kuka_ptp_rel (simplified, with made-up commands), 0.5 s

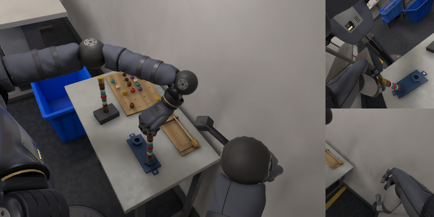R joints 132 82 -106 113 -94 79 -148, 478 -391 385, 0 0 -100, 100 0 0, 21, tips 16 22 106, 17 73 107, 6 44 74, -10 40 66, -22 39 59. L joints 90 -7 -92 56 120 -111 -122, 458 -66 224, 2 2 -100, 98 -17 2, 7, tips 16 -32 125, 15 -63 125, 7 -45 63, -10 -43 56, -22 -41 51. Torso joints 726. Base. Camera 143 -465 895, 45 50 -74, 78 -62 6

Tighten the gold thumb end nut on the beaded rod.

R: PTP_REL {A1 0.00, A2 -0.20, A3 0.00, A4 0.05, A5 -0.03, A6 0.04, A7 0.22}
R: GRIP(21.1)
L: PTP_REL {A1 -1.23, A2 5.06, A3 2.38, A4 4.78, A5 1.75, A6 7.19, A7 13.91}
L: GRIP(10.6)
L: SET_thumb({thumb_x -1.0, thumb_y 13.9, thumb_z 3.6})
L: SET_index({index_x -1.9, index_y -14.7, index_z 3.3})
